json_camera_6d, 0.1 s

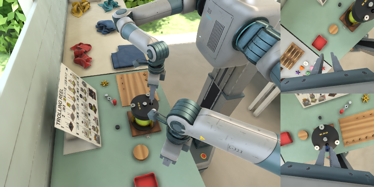R 60 8 866, -3 67 75, 18 -73 66, 16. L 101 230 618, -3 67 74, 44 -66 61, 31. Base. Camera 874, 3 -67 -74
{"right": {"position": [0.060, 0.008, 0.866], "rotation": [-0.982, -0.158, 0.100, 0.185, -0.729, 0.659], "gripper": 0.016}, "left": {"position": [0.101, 0.230, 0.618], "rotation": [-0.898, -0.345, 0.273, 0.439, -0.659, 0.611], "gripper": 0.031}, "base": [0.000, 0.000, 0.000]}

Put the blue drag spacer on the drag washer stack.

{"right": {"position": [0.060, 0.012, 0.869], "rotation": [-0.982, -0.158, 0.101, 0.185, -0.729, 0.658], "gripper": 0.000}, "left": {"position": [0.101, 0.230, 0.618], "rotation": [-0.898, -0.344, 0.274, 0.439, -0.658, 0.612], "gripper": 0.031}, "base": [0.000, 0.000, 0.000]}
